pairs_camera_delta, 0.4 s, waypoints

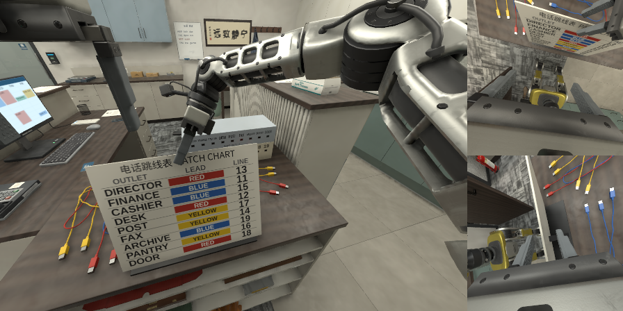R -132 2 385, -41 90 13, -24 -24 94, 44. L -178 -34 169, 0 82 57, 97 -15 21, 110. Base. Head -15 35. Camera 502, 0 -82 -57

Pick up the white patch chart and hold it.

R: position x=+0 y=+20 z=+7 rotation rx=-0.1 ry=-0.2 rz=+0.0 | L: position x=+0 y=+0 z=+0 | base forward=+0 left=+0 turn_left=+0.0 | head pan=+0.8 tilt=-0.2
